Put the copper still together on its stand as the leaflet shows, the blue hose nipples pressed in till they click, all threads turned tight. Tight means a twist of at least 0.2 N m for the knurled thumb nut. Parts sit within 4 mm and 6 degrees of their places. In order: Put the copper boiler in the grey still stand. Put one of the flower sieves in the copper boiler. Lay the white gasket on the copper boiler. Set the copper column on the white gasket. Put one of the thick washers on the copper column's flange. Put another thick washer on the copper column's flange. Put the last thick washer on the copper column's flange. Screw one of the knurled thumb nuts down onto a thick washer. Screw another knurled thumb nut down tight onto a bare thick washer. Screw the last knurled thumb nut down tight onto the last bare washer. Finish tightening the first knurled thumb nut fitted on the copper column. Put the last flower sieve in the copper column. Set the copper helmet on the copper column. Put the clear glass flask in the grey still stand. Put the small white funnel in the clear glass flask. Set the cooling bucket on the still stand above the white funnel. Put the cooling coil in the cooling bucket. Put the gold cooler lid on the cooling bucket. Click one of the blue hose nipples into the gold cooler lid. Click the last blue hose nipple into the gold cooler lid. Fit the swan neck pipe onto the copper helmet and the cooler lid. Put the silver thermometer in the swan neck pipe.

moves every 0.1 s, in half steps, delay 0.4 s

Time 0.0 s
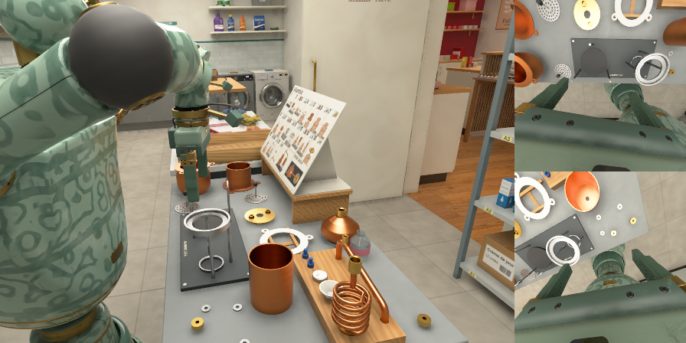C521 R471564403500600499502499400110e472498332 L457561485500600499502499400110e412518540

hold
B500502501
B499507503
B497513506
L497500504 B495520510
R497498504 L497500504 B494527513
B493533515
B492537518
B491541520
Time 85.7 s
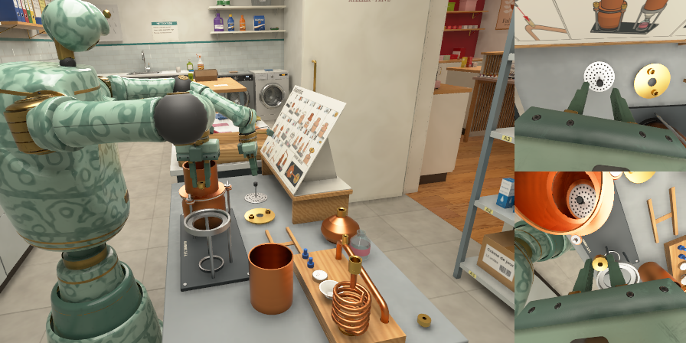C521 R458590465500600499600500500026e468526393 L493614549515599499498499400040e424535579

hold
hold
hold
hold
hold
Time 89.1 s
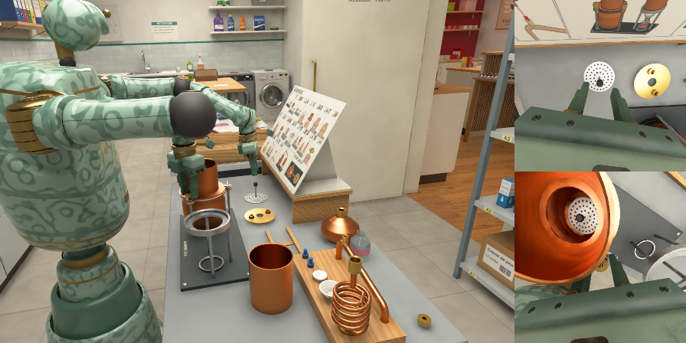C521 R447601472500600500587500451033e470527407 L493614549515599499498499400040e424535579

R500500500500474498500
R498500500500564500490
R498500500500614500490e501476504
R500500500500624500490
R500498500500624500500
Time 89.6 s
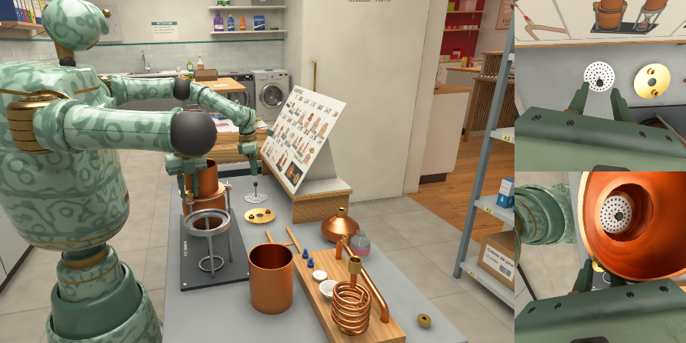C521 R447601472500600499588500547027e470535405 L493614549515599499498499400040e424535579

R500498500500624500500
R500498500500622500500
R500498500500606500510e499476506
R500498500500524500503
R498500500500434500497
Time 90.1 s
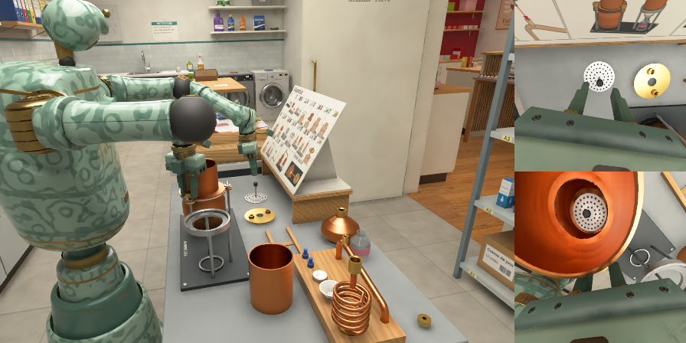C521 R447602472500600500587500450026e470529406 L493614549515599499498499400040e424535579

R498500500500388500500
R500500500500378500500
R500498500500374500500e500538490
R498500498500376500500
R498500498500376500500
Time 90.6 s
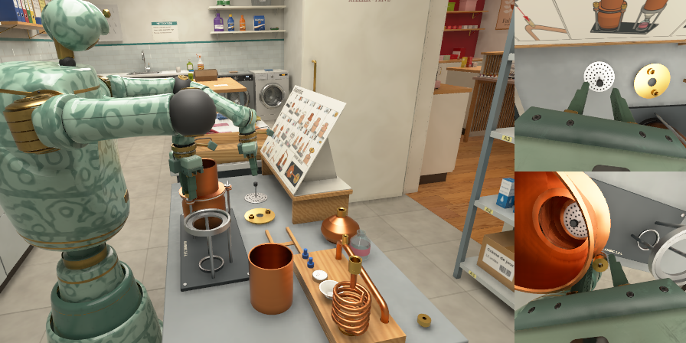C521 R447602472500600500574500433033e470526407 L493614549515599499498499400040e424535579

R498500500500392498492
R500500500500476498500
R498500500500566500486
R498500500500614500500
R500500500500624500500e501474506
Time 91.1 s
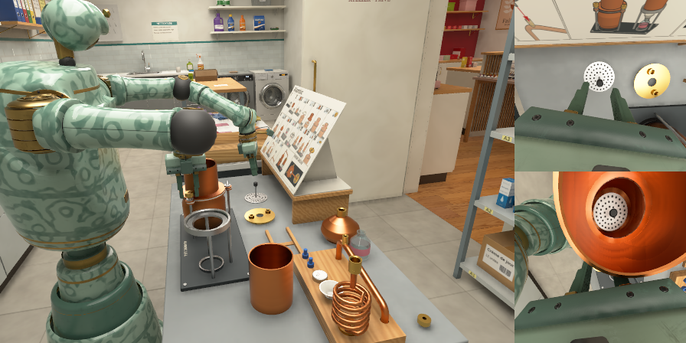C521 R447601472500600499593500536033e470535405 L493614549515599499498499400040e424535579

R500498500500622500500
R500498500500624500500
R500498500500624500500
R500498500500616500500
R500498500500576500500
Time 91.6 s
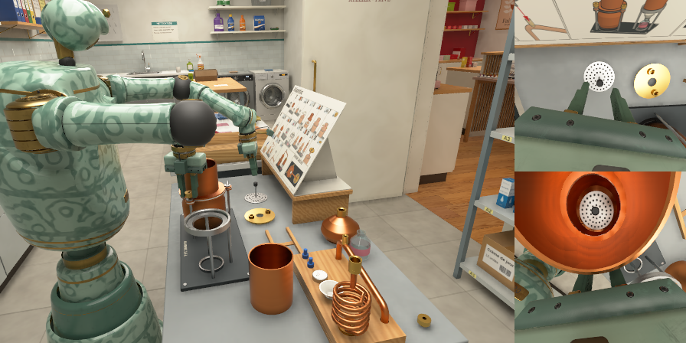C521 R447602472500600500596500471026e470531406 L493614549515599499498499400040e424535579

hold
hold
R500498500500500500500
hold
hold
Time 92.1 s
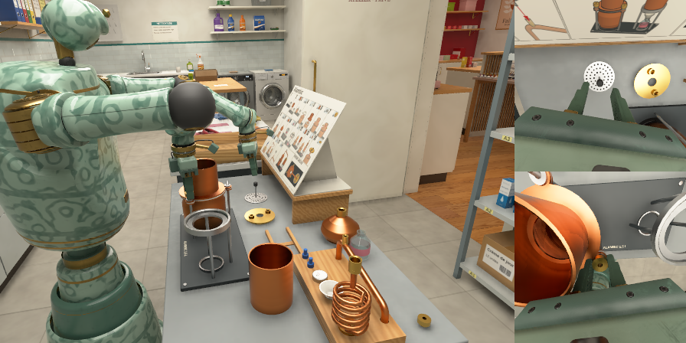C521 R447602472500600500538499407026e470523408 L493614549515599499498499400040e424535579

R500498500500450500510e501520494
R500498500500402500507
R500500500500378500500
R498500500500378500500
R498500498500378500500
R498500498500378500500
R500500500500376500500e499538492
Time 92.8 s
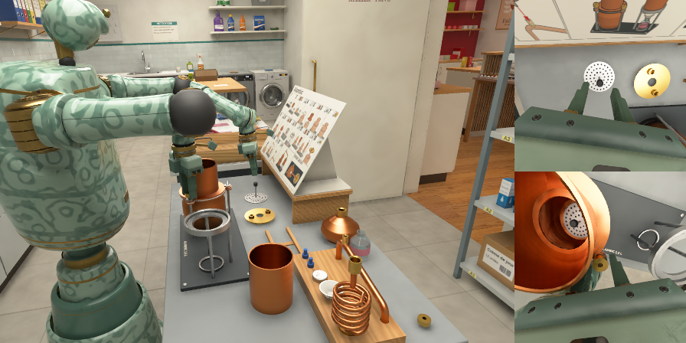C521 R447601472500600500574499433033e470526407 L493614549515599499498499400040e424535579

R500498500500394500492
R500500500500476500500
R498500500500564498490
R498500500500614498490
R500500500500624500490
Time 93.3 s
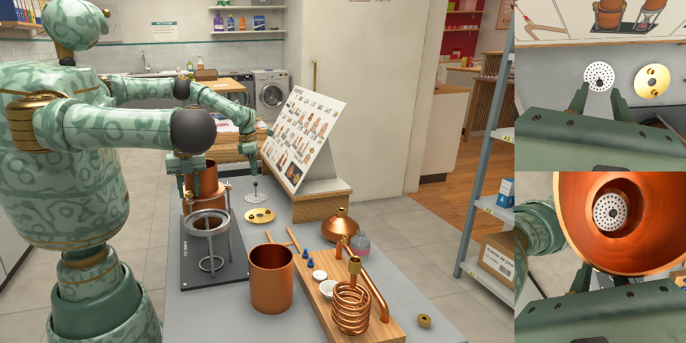C521 R447601472500600500593500536031e470534405 L493614549515599499498499400040e424535579

R500498500500626500500e501472506
R500498500500622500500
R500498500500624500500
R500498500500606500510
R500498500500526500503
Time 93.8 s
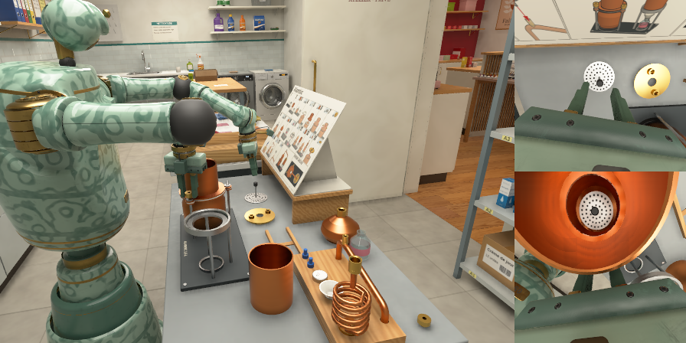C521 R447602472500600500596500471026e470530406 L493614549515599499498499400040e424535579

R500498500500436500500
R498500500500386500504e502536488
R498500498500376500500
R498500498500376500500
R500500500500376500500
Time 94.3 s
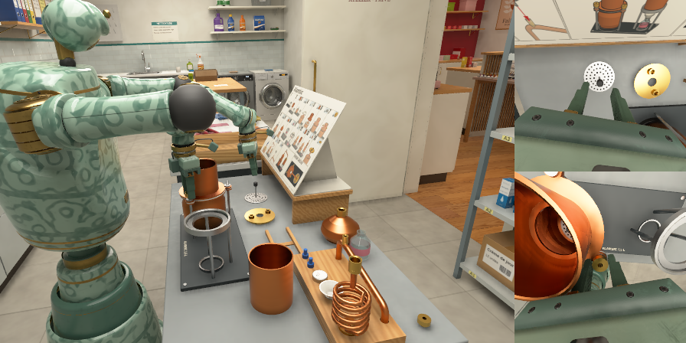C521 R447601472501600500558499418029e470524408 L493614549515599499498499400040e424535579

R500500502500376500500
R500500500500392500492
R498500500500476498500e500508498
R498498500500566498486
R500498500500612500500
